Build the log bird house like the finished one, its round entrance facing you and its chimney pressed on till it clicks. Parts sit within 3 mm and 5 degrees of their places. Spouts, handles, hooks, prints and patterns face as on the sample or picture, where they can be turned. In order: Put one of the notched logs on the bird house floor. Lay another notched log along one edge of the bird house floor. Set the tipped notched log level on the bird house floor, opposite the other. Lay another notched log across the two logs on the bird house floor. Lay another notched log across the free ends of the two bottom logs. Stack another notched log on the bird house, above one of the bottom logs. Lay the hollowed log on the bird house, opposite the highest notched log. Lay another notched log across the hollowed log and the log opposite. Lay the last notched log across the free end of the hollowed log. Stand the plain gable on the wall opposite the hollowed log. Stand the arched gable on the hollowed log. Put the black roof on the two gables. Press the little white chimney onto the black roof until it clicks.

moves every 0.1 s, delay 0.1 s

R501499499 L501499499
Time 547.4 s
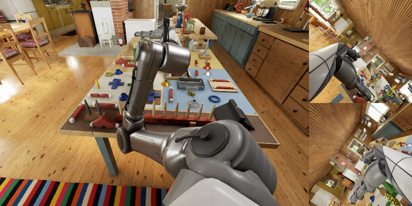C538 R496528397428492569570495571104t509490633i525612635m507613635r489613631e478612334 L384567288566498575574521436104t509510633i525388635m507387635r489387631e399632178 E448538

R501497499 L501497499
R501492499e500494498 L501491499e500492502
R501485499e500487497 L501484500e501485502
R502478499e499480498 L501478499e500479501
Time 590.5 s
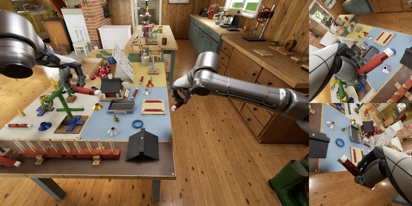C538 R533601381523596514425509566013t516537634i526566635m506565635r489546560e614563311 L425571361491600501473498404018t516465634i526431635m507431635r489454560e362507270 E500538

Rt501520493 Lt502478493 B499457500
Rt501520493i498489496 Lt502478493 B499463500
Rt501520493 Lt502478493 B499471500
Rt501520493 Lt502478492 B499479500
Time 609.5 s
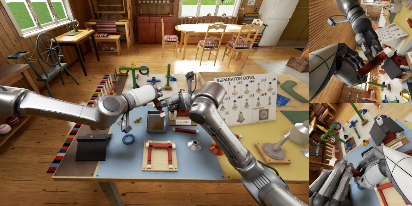C538 R505597369409539510531553579013t516535634i525565635m506564635r489546560e588623294 L498589374516553583412546488027t515470634i526427636m507427636r489454561e385547314 E500538

Rt500520493 Lr500501506
Rt500520493 Lr500501505
Rt500520493 L500498498r500501504
Rt500520493 L499494492
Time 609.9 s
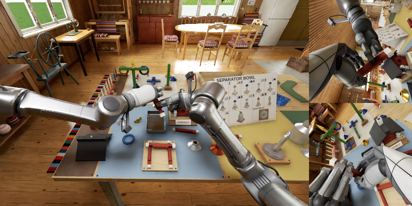C538 R505597369409539510531553579013t516535634i525565635m506564635r489546560e588623294 L498589374516553583412546488034t514474634i526425636m507424636r489456569e385547314 E500538

Rt500520493 L498490485
Rt500520493 L497488481
Rt500520493 L495487480
Rt499519493 L489487481r500500501e490487490
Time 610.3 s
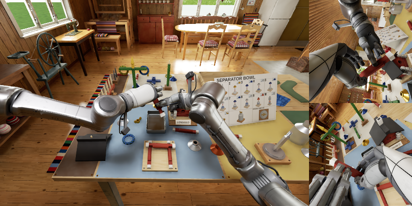C538 R505597369408539510531553579013t516535634i525565635m506564635r489546560e588623294 L497586369517553583412547488034t514474634i526425636m507425636r489456571e383545312 E500538

Rt499519493 L482488482
Rt499519493 L471489484
Rt499519494 L460490485
Rt499519494 L457491486e464493459
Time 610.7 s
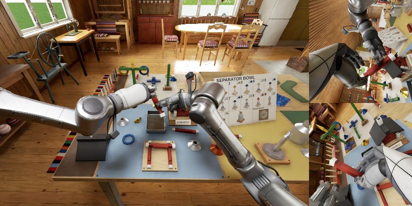C538 R505597369408539510531553579013t516535634i525565635m506564635r489546560e588623294 L488581361516553583412546488034t514474634i526425636m507425636r489456572e375540305 E500538

Rt499519494 L461492487e469493460
Rt499520493 L471494490e478495468
Rt499520493 L481496494
Rt499520493 L491497497
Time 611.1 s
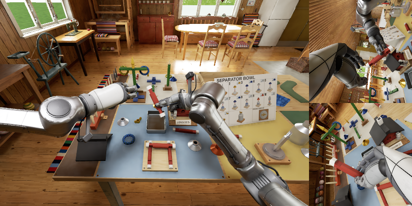C538 R505597369409539510531553579013t516535634i525565635m506564635r489546560e589623294 L472578356517553583412547488034t514474634i526425636m507425636r489456572e362537288 E500538

Rt499520493
Rt499520493
Rt499520493 L501499499
Rt498520493
R501503496501498498500t498520493
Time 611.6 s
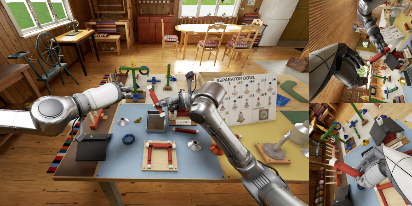C538 R505597369409539510531553579013t516535634i525565635m506564635r489546560e588623294 L469577356517553583412547488034t514474634i526425636m507425636r489456572e359537285 E500538

R502508492503497494500t498520493
R503513488505495491500t498520493
R503517485506493488500t498520493e515497495
R503518483506492487500t498520493
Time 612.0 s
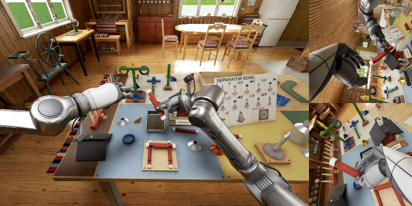C538 R506601366412546507531547583013t516535634i525565635m506564635r489546560e591623292 L469577356517553583412547488034t514474634i526425636m507425636r489456572e359537285 E500538

R503519483506492487500t498520493
R502520483507492486500t498520493
R502520482507492486500t498520493
R503520482507493487500t498520493
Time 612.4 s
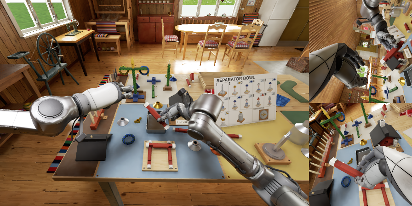C538 R507610359423563503529532590013t516535634i525565635m506564635r489546560e597622290 L469577356517553583412547488034t514474634i526425636m507425636r489456572e359537285 E500538

R503520482507492487500t498520493
R502520482506492486500t497520493
R502520482506492486500t497520493
R501520482507492486500t497520493
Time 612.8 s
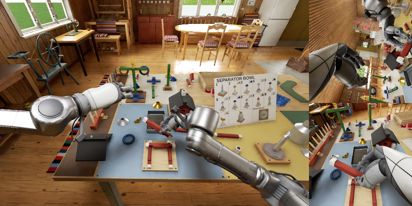C538 R509620351437578502523517596013t516535634i525565635m506564635r489546560e601622287 L469577356517553583412547488034t514474634i526425636m507425636r489456572e359537285 E500538

R502520482507492486500t497520493
R502520482506492486500t497520493e507498498
R502521482506492487500t497520493e506498498
R502521482507492487500t497520493e504500496
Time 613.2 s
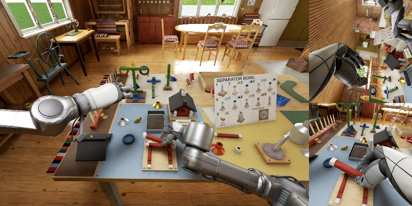C538 R510630344455589504514502599013t516535634i525565635m506564635r489546560e604622285 L469577356517553583412547488034t514474634i526425636m507425636r489456572e359537285 E500538

R502521482507493487500t497520493e502501496
R501524483506493488500t497520493
R501528485505494489500t497520493
R501526490503496493500t497520493m500491496
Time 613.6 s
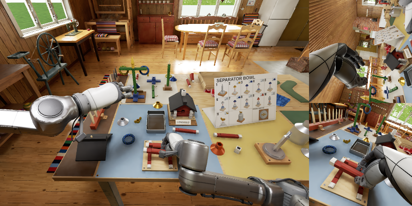C538 R511640337473596510502490600013t516535634i525565635m506564635r489546560e605623283 L469577356517553583412547488034t514474634i526425636m507425636r489456572e359537285 E500538

R500519496t496520493
R501511499t496520493
R501503499500500500500t496520493
Rt496520493
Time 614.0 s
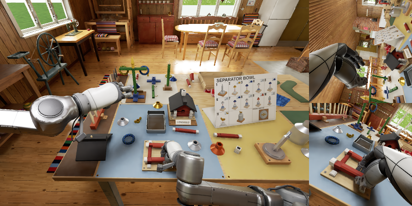C538 R511649334479597511497488599013t516535634i525565635m507564635r489546560e605625279 L469577356517553583412547488034t514474634i526425636m507425636r489456572e359537285 E500538

Rt496520493
R500499499t496520493
R499501499500501500500t496520493
R499504498t496520493
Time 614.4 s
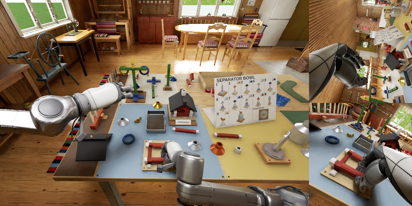C538 R511649334479597512498488599013t516535634i525565635m507564635r489546560e605625279 L469577356517553583412547488034t514474634i526425636m507425636r489456572e359537285 E500538

R500506498500501499500t496520493e499500501
R500506499t496520493
R500505499t496520493
R501505499t496520493
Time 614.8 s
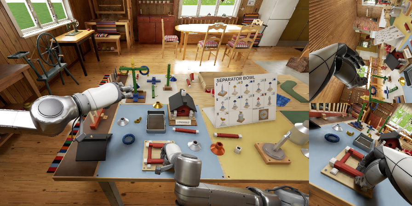C538 R511652334480597512499488599013t516535634i525565635m507564635r489546560e604626279 L469577356517553583412547488034t514474634i526425636m507425636r489456572e359537285 E500538

R501503499t496520493
Rt496520493
Rt496520493
Rt496520493
Rt496516495i499493498m500493497
Rt498506498i500497499m500497499
Rt500499500i500501500m499500500
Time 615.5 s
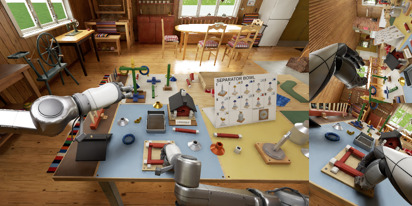C538 R511653334480597512499488599013t516535634i525565635m507564635r489546560e604627278 L469577356517553583412547488034t514474634i526425636m507425636r489456572e359537285 E500538

Rm500501500
Ri500501500m500501500
Rt500500499i500501500m500501500
Rt500498500i500503500m500503500
Rt499495500i500505500m500507499r500499503
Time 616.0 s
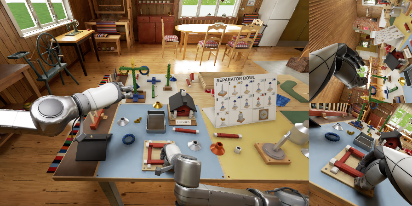C538 R511653334480597512499488599017t516533634i525567635m507566636r489546560e604627278 L469577356517553583412547488034t514474634i526425636m507425636r489456572e359537285 E500538

Rr500499506
Rt500498500m500504500r500499506
R501498499r500499506
R501489500r500499505
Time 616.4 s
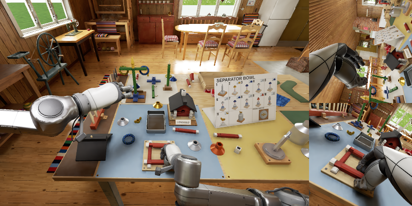C538 R511653334480597512499488599027t515529634i525572635m507573635r489545566e604627278 L469577356517553583412547488034t514474634i526425636m507425636r489456572e359537285 E500538

R501479503499501500500t500498500i500502500m500501500r500499504
R502473516498502497500t499496500i500504500m500503500
R503472530496503495500e488479536
R503479540495504493500e486476539
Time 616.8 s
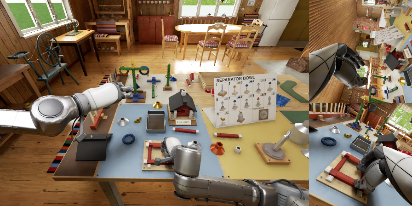C538 R512644339483598510501490600032t515527634i525574635m507575635r489544571e603624283 L469577356516553583412547488034t514474634i526425636m507425636r489456572e359537285 E500538

R504490543495505492500e484479534
R503501531497504494500
R502509516499502497500
R502508504
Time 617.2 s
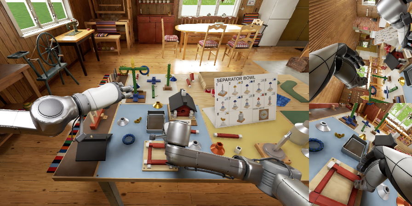C538 R513642354493600504506497600034t514525634i525576635m507576635r489544571e597616296 L469577356516553583412547487034t514474634i526425636m507425636r489456572e360537284 E500538

R502502500
hold
hold
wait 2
R500506498
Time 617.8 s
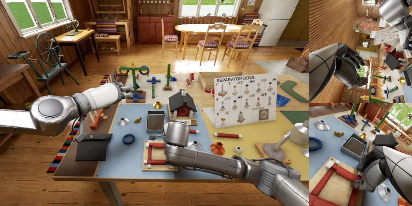C538 R514644355493600504506496600034t514525634i525576635m507576635r489544571e596616297 L469577356517553583412547488034t514474634i526425636m507425636r489456572e360537285 E500538

R500512498
R501513499
R501511499
R500510499
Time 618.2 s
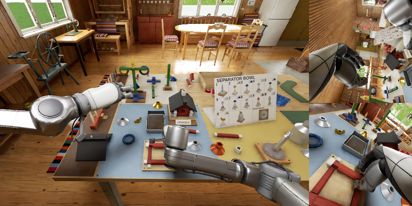C538 R514649355493600504506496600034t514525634i525576635m507576635r489544571e596618295 L469577356517553583412547488034t514474634i526425636m507425636r489456572e359537285 E500538

R501508499
R501505499
hold
hold
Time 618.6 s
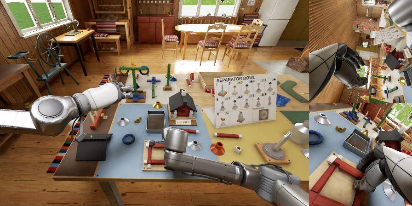C538 R513652355493600504506496600034t514525634i525576635m507576635r489544571e596619294 L469577356517553583412547488034t514474634i526425636m507425636r489456572e359537285 E500538

Rt500502500i500499500m500498500
Rt501505500i500496500m500495500
R501499499m500495500
Rt501504500i500496500m500495500
Rt500503500i500496500m500495500
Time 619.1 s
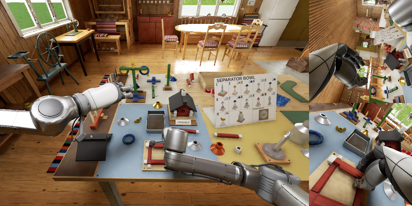C538 R513652355493600504506496600026t515530634i525572635m507571635r489544571e596619293 L469577356517553583412547488034t514474634i526425636m507425636r489456572e359537285 E500538

Rt500503500i500496500m500495500
Rt500500501i500496500m500497500
Rt500498500i500496500m500500499
Rt500502500i500499500m500498499
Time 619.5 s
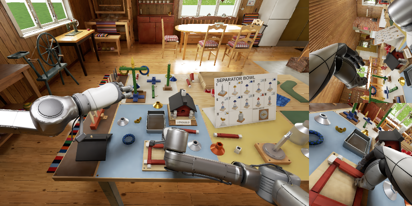C538 R513652355493600504506496600022t515530635i525568635m507568636r489544571e596619293 L469577356517553583412547488034t514474634i526425636m507425636r489456572e359537285 E500538

Rt501511497i500498499m499495498r500500499
Rt502520495i499494498m499491497r500500497
Rt502523493i499491497m499489496
Rt502521493r500500497
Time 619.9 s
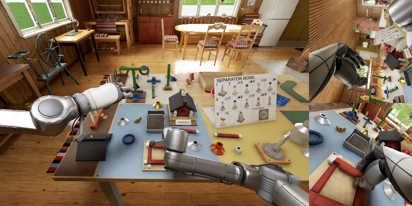C538 R513652355493600504506496600019t516532634i526568635m507567635r489544569e596619293 L469577356517553583412547488034t514474634i526425636m507425636r489456572e359537285 E500538

Rt502521493i498490497m500488495r500500497
Rt502521493r500500497
Rt502520493r500500497
Rt502521493m499488495r500501497
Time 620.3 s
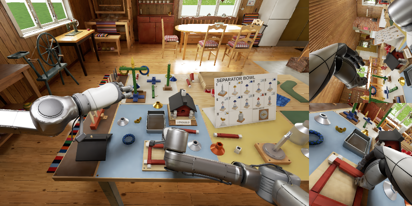C538 R513652355493600504506496600018t516533634i525567635m507567635r489544565e596619293 L469577356517553583412547488034t514474634i526425636m507425636r489456572e359537285 E500538

R501497499t502521493r500501497
R501487499t502521493r500501497
R501476500500500501500t502521493r500501498e502490509
R500466502500501506500t501521493e504488509
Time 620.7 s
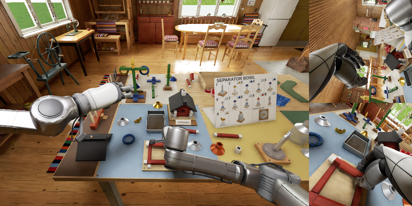C538 R513648355493600504506496600018t516533634i525567635m507567635r489545561e596619294 L469577356517553583412547488034t514474634i526425636m507425636r489456572e359537285 E500538

R499460504500502511500t501521493i499490497r500501499
R499466504499502514500t501521493
R499474505499502517500t501521493
R499479507500503518500t501521493
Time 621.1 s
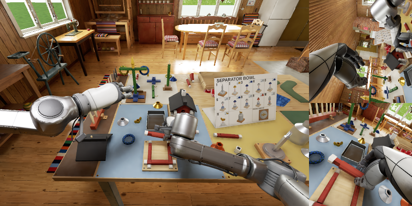C538 R512633357476597504509498600018t516533634i525567635m507567635r489546560e598616296 L469577356517553583412547488034t514474634i526425636m507425636r489456572e360537285 E500538

R499480507500504518500t501521493 L502499498
R499480507500504518500t501521493 L509500496502501502500
R499480506500503518500t501521493e505506491 L518501494504503503500
R499481506500503518500t501521493e504506490 L529502491506505505500
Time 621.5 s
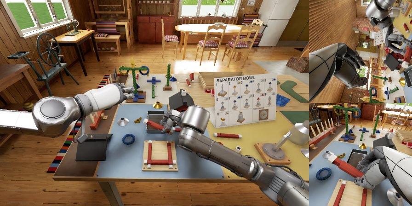C538 R510624361451587505514502599018t516533634i525567635m507567635r489546560e601619292 L472577355517552584411545490034t514474634i526425636m507425636r489456572e360537286 E500538

R499481507500503518500t501521493 L537503489508506506500
R499481506500503518500t501520493 L542506491509507507500
R498481506500504518500t501520493 L542508496509507507500t500498500i500502500m500502500e533506538
R498481506500504518500t501521493 L533510508507505505500t500494499i499503499m500503499r500500499e531506531
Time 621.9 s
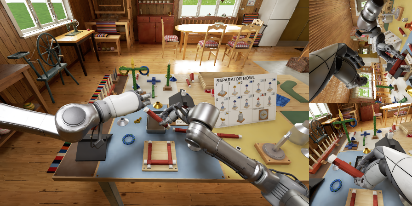C538 R508615364429570508518507598018t516533634i525567635m507567635r489546560e601622287 L488580352521543588407537503033t514474634i526425636m507425636r489456572e370539299 E500538

R498481506500503518500t501521493 L523511517504503503500t500498500i500501500m500501500r500501500
R497481506500503518500t501521493m499488495 L513509518
R496481506500504518500t501521493 L506506513
R496483505500504517500t501521493 L502502506t500501500
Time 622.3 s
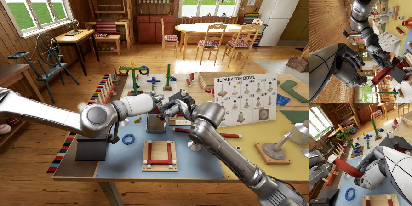C538 R506606367413549512520513597018t516533634i525567635m507566635r489546560e598627283 L497584359522540589406533509029t515472634i526426636m507426636r489457572e380542309 E500538

R497484505501503515500t501521493 Lr500499500
R498487504501502512500t501521493
R499491502500502508500t501521494
R499495500500501505500t501521494
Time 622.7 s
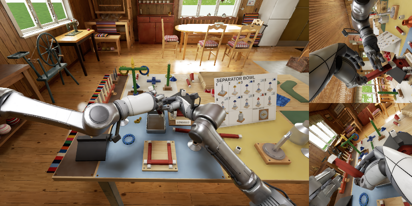C538 R505599370406530515521516596018t516533634i525567635m507566635r489546560e592632280 L497584360522540589406533509030t515472634i526426636m507426636r489456572e380543310 E500538

Rt501521493
Rt501521493
Rt501521493
Rt501521493
Rt501521493
Rt501521493
R499500498t501521493
Rt501521493
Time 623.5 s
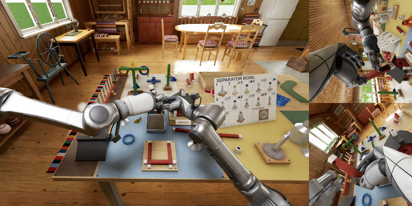C538 R505599370405527516521517596018t516532634i525567635m507566635r489546560e591633279 L497584360522540589406533509030t515472634i526426636m507426636r489456572e380543310 E500538

Rt501521493
Rt501521493
Rt500521493
Rt500521493 L501501502
Rt500521493 L502504508501501501500
Rt500521493 L503505512
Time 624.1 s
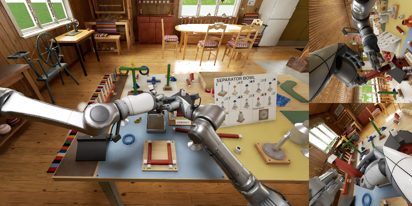C538 R505599370405527516521517596018t516532634i525567635m507566635r489546560e590633279 L498585361522539589406533509030t515472634i526426636m507426636r489456572e381544310 E500538

Rt500521493 L503505513
Rt500521493 L503505512
Rt500521493 L503505510e504506504
Rt500521493 L503504509e504505504
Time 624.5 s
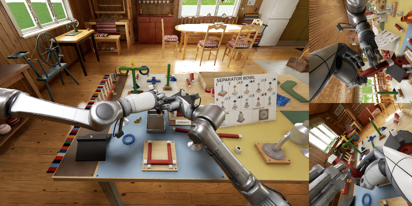C538 R505599370405527516521517596018t516532634i525567635m507566635r489546560e590633279 L499587367523539589406532510030t515472634i526426636m507426636r489456572e382547312 E500538

Rt500521493 L503503509e504503504
Rt500521493 L502502507e503504503
R500499499t500521493i499491497
Rt500521493
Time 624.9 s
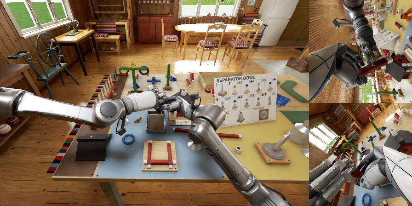C538 R505599370405527516521517596018t516532634i525567635m507566635r489546560e590633279 L500589371523539589406533510030t515472634i526426636m507426636r489456572e384548313 E500538

Rt500521493 L501499498
Rt500521493 Lt501497500i500504500m500504500
Rt500521493 Lt501495500i500506500m500506500
Rt500521493 Li500506500m500506500
Rt500521493 Lt501496500i500506500m500506500
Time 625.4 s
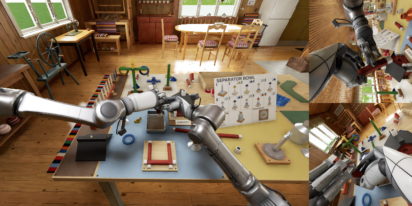C538 R504599370405527516521517596018t516532634i526567635m507566635r489546560e590633279 L500589371523539589406532510024t515470634i526429636m507429636r489456572e384548313 E500538

Rt500521493 Lt501497500i500506500m500506500
Rt500521493 Lt501496500i500506500m500506500
Rt500521493 Lt500501500m500501500
Rt500521493 Lt501492498i499504499m499504498r500500499
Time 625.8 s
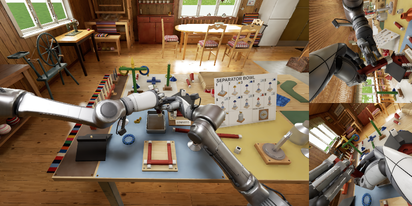C538 R505599370405527516521517596018t516532634i526567635m507566635r489546560e590633279 L500589371523539589406532510015t516467635i526436636m507436636r489456572e384548313 E500538

Rt500521493 Lt502483495i498507497m499507496r500500497
Rt500521493 Lt502477492i498510496m499510495
Rt500521493 Lt502478493i498510496r500500497
Rt500521493 Lt502478493i498511496m500511496r500500497
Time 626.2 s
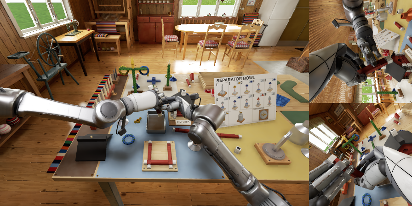C538 R504599370405527516521517596018t516532634i526567635m507566635r489546560e590633279 L500589371523539589406532510013t516466634i526437636m507437635r489456569e384548313 E500538

Rt500521493 Lt502478493r500500497
Rt500521493 Lt502478492m499511495r500500497
Rt500521493 Lt502478493r500499497
Rt500511497i499495498m500494497 Lt502478493r500499497
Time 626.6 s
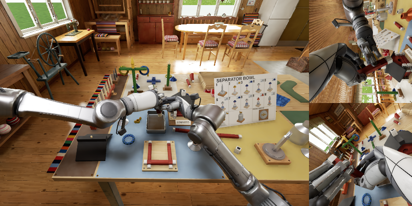C538 R504599370405527516521517596018t516532634i526567635m507566635r489546560e590633279 L500589371523539589406532510013t516466634i526437636m507437636r489456566e384548313 E500538

Rt500499500i500499500m500499500 Lt502478493r500499497
Ri500501500m500501500 Lt502478492m500510495r500499497
Lt502478492
Rt500500499i500501500m500501500 Lt502478492r500499499
